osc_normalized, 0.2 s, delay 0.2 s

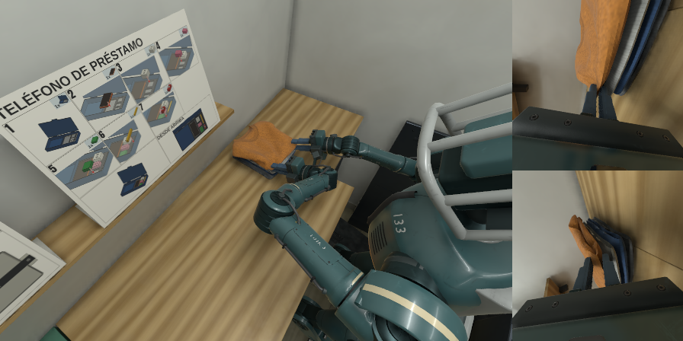R 523 -241 82, 90 26 -34, -35 0 -94, 19. L 518 -99 76, 93 7 -37, -37 -2 -93, 6. Base. Camera 197 418 825, 39 -48 -79, -78 -63 0

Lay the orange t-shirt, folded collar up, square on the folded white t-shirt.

[0.000, 0.000, 0.000, 0.000, 0.000, 0.000, 0.64, 0.000, 0.000, 0.000, 0.000, 0.000, 0.000, 0.63, 0.000, 0.000, 0.000]
